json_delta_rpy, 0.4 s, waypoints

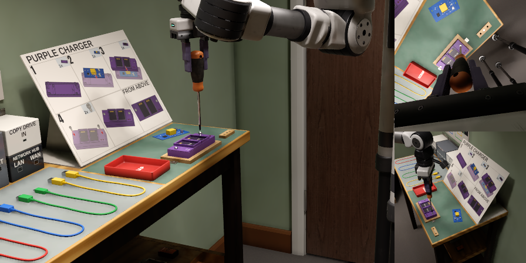R 593 -72 205, 0 0 -100, -80 -60 0, 33. Camera 293 1515 518, 18 -94 -29, -98 -18 -5

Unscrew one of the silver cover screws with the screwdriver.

{"arm": {"position": {"x": -4.1, "y": -1.1, "z": 0.5}, "rotation": {"roll": 0.3, "pitch": -0.3, "yaw": -56.5}, "grip": 0.22}}
